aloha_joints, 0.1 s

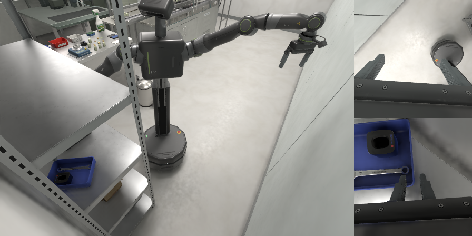R joints 36 55 52 54 -77 -19, 616 -632 1022, 42 -2 -91, -5 -100 0, 26. L joints -50 146 26 -18 102 139, 471 641 1378, 0 0 -100, 0 -100 0, 110. Torso joints 807. Camera 1185 -112 1810, -69 15 -71, 18 98 3
[-0.878, 2.549, 0.446, -0.309, 1.789, 2.426, 1.00, 0.630, 0.966, 0.910, 0.939, -1.340, -0.332, 0.23, 0.807]

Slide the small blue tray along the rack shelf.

[-0.881, 2.549, 0.443, -0.307, 1.790, 2.425, 1.00, 0.651, 0.949, 0.866, 0.922, -1.323, -0.355, 0.23, 0.807]
